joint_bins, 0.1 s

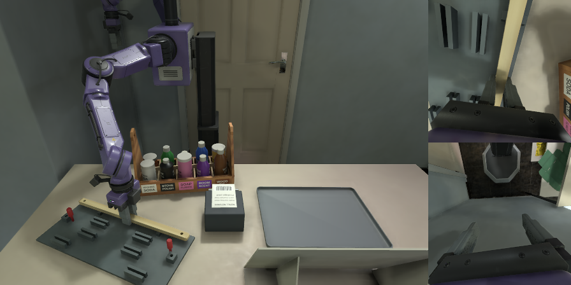R joints 156 25 60 115 -7 -91 86, 345 -48 421, 0 0 -100, -13 99 0, 94. L joints 88 52 -53 72 97 -66 56, 106 747 25, 0 0 -100, -37 -93 0, 20. Torso joints 823. Base. Camera -180 1357 640, 2 -87 -49, -100 -2 -1

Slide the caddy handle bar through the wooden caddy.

128 128 128 129 127 129 128 255 133 124 119 134 132 123 128 1 129 128 128 128
